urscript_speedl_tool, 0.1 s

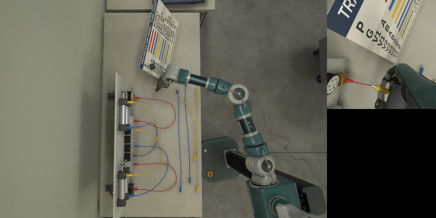R -44 1156 201, -44 66 -61, 16 73 67, 0, tips 17 35 106, 19 56 107, 7 45 63, -10 43 56, -20 38 54. Camera 1320, 0 100 7, 100 0 0

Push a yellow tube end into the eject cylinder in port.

speedl(in_tool([0.062, -0.166, 0.112, 0.41, -0.37, -0.28]), a=5)
rq_move(255)
set_thumb([0.000, 0.000, 0.000])
set_index([0.000, 0.000, 0.000])
set_middle([0.000, 0.000, 0.000])
set_ring([0.000, 0.000, 0.000])
set_little([0.000, 0.000, 0.000])
